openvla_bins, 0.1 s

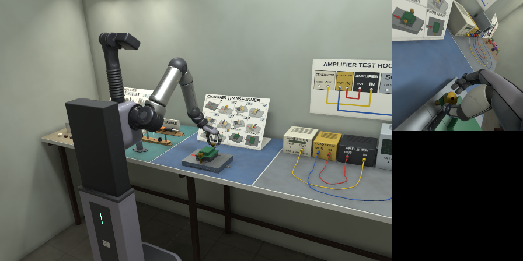R 96 70 1753, 7 94 35, 94 5 -33, 29, tips 12 18 104, 20 60 105, 5 60 105, -8 34 54. Base. Camera 766, -6 -94 -35

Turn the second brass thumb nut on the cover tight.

127 129 128 126 93 115 89 128 128 128 128 128 128 128 128 128 128 128 128 128 128 128
